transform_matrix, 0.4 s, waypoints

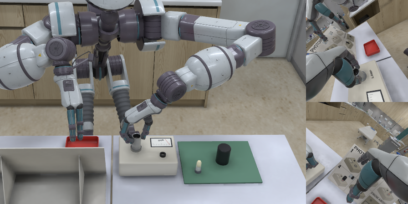R 610 -198 986, 0 0 -100, 100 0 0, 119, tips 21 -14 152, 30 130 154, 6 130 155. L 579 28 864, 0 0 -100, -4 100 0, 27, tips 21 -33 153, 30 -80 155, 6 -81 154. Camera 1825 -279 1935, -78 23 -58, 25 97 5
right matrix: 0.001 1.000 -0.001 0.610 1.000 -0.001 0.000 -0.198 0.000 -0.001 -1.000 0.986; gripper: 0.119; thumb: 0.021 -0.014 0.152; index: 0.030 0.130 0.154; middle: 0.006 0.130 0.155
left matrix: -0.999 -0.040 0.000 0.579 -0.040 0.999 -0.002 0.028 0.000 -0.002 -1.000 0.864; gripper: 0.027; thumb: 0.021 -0.033 0.153; index: 0.030 -0.080 0.155; middle: 0.006 -0.081 0.154

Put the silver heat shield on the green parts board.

right matrix: 0.001 1.000 0.000 0.610 1.000 -0.001 0.000 -0.198 0.000 0.000 -1.000 0.986
left matrix: -0.999 -0.041 0.001 0.579 -0.041 0.999 -0.002 0.039 -0.001 -0.002 -1.000 0.922; gripper: 0.013; thumb: 0.022 -0.045 0.150; index: 0.030 -0.071 0.152; middle: 0.006 -0.078 0.153
